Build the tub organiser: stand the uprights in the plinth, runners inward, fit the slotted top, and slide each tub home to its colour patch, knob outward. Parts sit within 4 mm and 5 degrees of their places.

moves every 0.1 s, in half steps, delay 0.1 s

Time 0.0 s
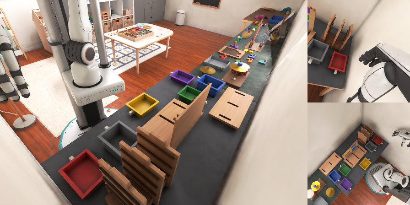C542 R403575353500600501559500419137t521485675i530648677m506649678r482650673l460647646e417510472

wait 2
Ri501500500m501500500r500485502l500497502
Ri503500500m502500500r501441491l502469509
Rm503500500r502417458l509424494
Ri502501500r503434425l510416453
Rr502472437l506450436
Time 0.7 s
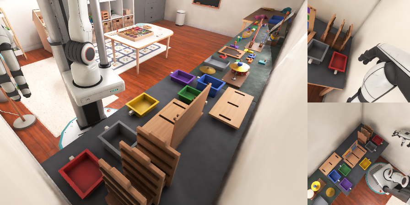C542 R403575353500600501559500419137t521485675i533648677m508649678r484570643l467583648e417510472

Rr501496470l501489454
Rl500502481
Ri501499500r500500497l501501494
R512498496502502500500t500506502i501494501m500494500l501501496
R528496491504504500500t500511501i500490500m500488500
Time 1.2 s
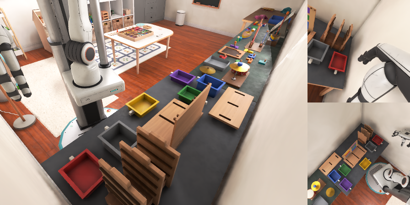C542 R404575352500600501559501419137t521484675i533644678m509649678r485557595l470555586e417510472

R547496486506508502500t500511501i500494499m500488500
R561500482508510502500t500511500i500496498m500488500
R573504481510510500500t500511500i500493499m500488500
R579506479510512500500t500511500i500489500m500488500
R577506477508514500500t500511500i500489500m500488500
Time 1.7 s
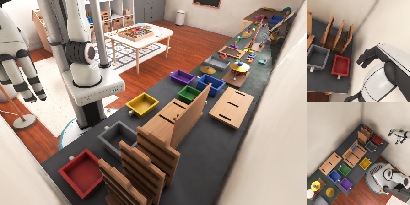C542 R419575349499600509552509415104t522504677i533630678m509628678r485557594l470556585e413510471

R575506475508514498500t500511500i500489500m500488500
R575508471506516498500t500510500i500489500m500488500
R573508467504518498500t500509500i500489500m500488500
R574506465504522498500t500510500i500488500m500488500
R570506461502524498500t500509500i500488500m500488500
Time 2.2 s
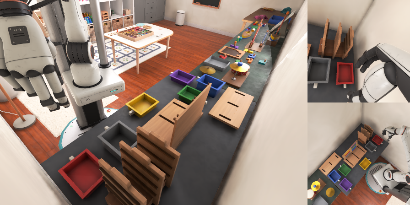C542 R440577342500599517538516409069t522520677i533611678m509608678r485557594l470556585e409508463

R566508457500526498500t500510500i500488500m500495500
R562506455500528498500t500510500i500494500m500495500
R560504450498530498500t500505500i500499500m500499500
R558504448496532500500t500508498i500494499m500492498r500501498l500500498
R556506446496532500500t500502500i500497500m500498500r500501500l501500500
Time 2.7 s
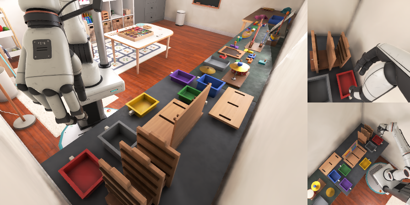C542 R458579329505598518512517402044t522533677i533599678m509598678r485557593l470556585e411508449

R554506444494534500500t500505499i500497499m500498499l501500500
R552508444494534502500t501516497i499493498m500494498r500500497l501500498
R552508444494536502500t500501500i500499500m500499500r500500501l500499500
R550512442492536504500t500505499i500497500m500498500r500500498l500500498
R548514442492536506500t499491502i501505501m500505502r500500502l500500502
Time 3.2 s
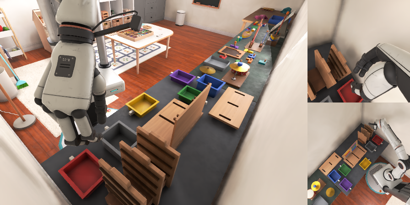C542 R473581314508599512480513403028t522543675i533592677m509592677r486557592l470555583e420511433

R544516444492538506500
R540518444492538508500
R536520447494534508500
R532524451494530508500
R524526461494524508500
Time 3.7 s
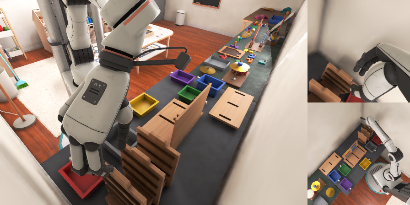C542 R485586298503600504448505415038t521537677i534596678m509596678r486557594l469555585e436522415

R517528475496518506500
R509520486
R500508496500502500500
R496498500500500500500
hold
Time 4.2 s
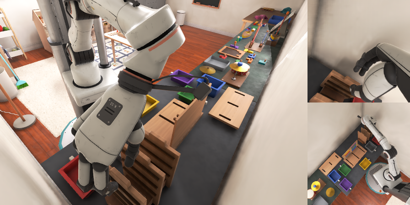C542 R488592293500600501438501421038t521537677i534596678m509596678r486557594l469555585e444530406

hold
R500508502
R500522504
R500532504
R498530502t500502500m500499500
R498526502t500507500i500495500m500494500
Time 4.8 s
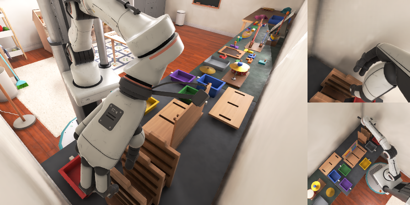C542 R488596293500600501438501421038t521537677i534596678m509596678r486557594l469555585e444530406

R498522502t500512500i500489500m500488500
R498514502t500512500i500489500m500488500
Rt500510500i500489500m500494500
Rt500504500i500495500m500495500
Rt500499500i499500500m500499500
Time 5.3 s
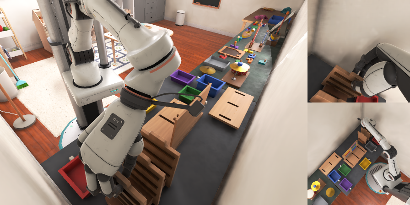C542 R488601293500600501438501421012t521551677i534584678m509583678r486557594l469555585e444530406

Rt501511496i499496498m500494497r500500498l501500498
Rt502522492i498491496m500490495r500500496l501500496
Rt503528488i498487495m499487493r500500496
Rt503526490r500500496l501501496
Rt503526490m499487494r500500496l501501496
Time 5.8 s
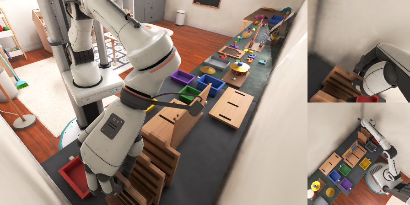C542 R488601293500600501439501421007t522554676i533581677m509581677r486557590l470556581e444530406

Rr500501496
Rr500501496l500501497
Rr500501496l500501497
hold
Rr500501497l500501497
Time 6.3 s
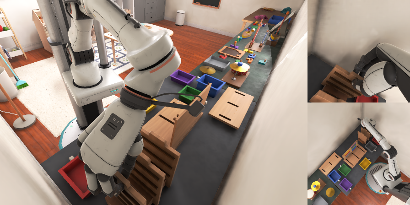C542 R488601293500600501439501421006t522554676i534581677m509581677r486558584l470558576e444530406

hold
R498494502r499502498l500501498
hold
hold
Rr500502499
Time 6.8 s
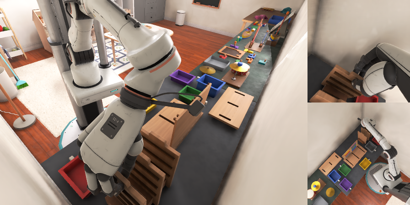C542 R488601293500600501439501421006t522554676i534581677m509581677r486560580l469559573e444530406

hold
R498492502
R498476502
R498458502
R498440502
R498426502
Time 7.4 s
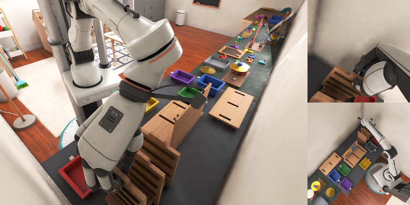C542 R488593293500600501439501421006t522554676i534581677m509581677r486561580l469559572e444530406

R496412506
R492400510500500500500
R485390519
R481388527498498500500
R477390533
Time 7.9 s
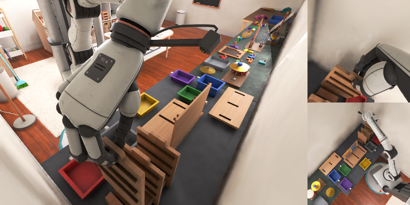C542 R486570295500600500439500421006t522554676i534581677m509581677r486561580l469559572e443530407

R474390541
R474396547
R478396557500498500500
R487410572
R500426586500498500500
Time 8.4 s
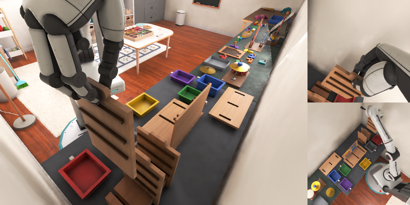C542 R480542307501600498440499420006t522554676i534581677m509581677r486561580l469559572e441525411

R518450599500500500500
R530474605500500500500
R542500608500500500500
R548514608
R550530606502500500500
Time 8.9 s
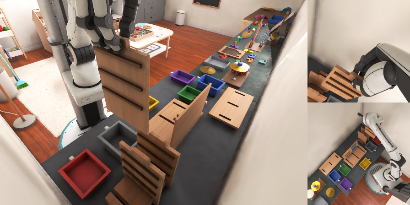C542 R487534334502600496440498420006t522554676i534581677m509581677r486561580l469559572e435516429

R548540602
R546550596502500498500
R544556590500500498500
R543564586
R543572584502502500500
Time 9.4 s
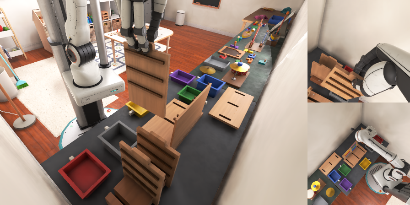C542 R500546360502600495440497420006t522554676i534581677m509581677r486561580l469559572e429511443

R541578578
R539582574
R539584568502500498500
R539586564
R546588560500500498500
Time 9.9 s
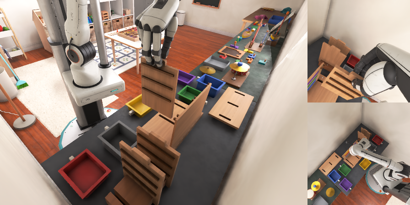C542 R512569380502600495439497421006t522554676i534581677m509581677r486561580l469559572e428510447

R550582550
R553574536
R549562520
R540542506
R528524497
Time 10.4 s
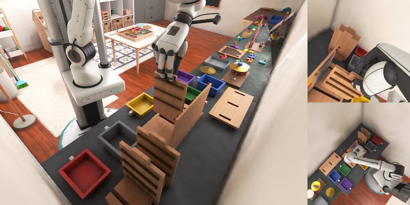C542 R525589391502600494439496421006t522554676i534581677m509581677r486561580l469559572e438513447

R512506496
hold
hold
hold
hold
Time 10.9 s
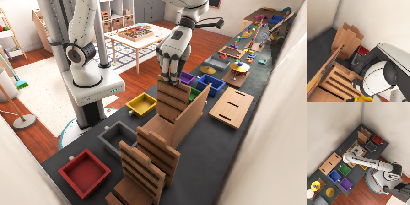C542 R528592390503600494439497421006t522554676i534581677m509581677r486561580l469559572e442514447

hold
R496498500
hold
R496498500500502500500
hold
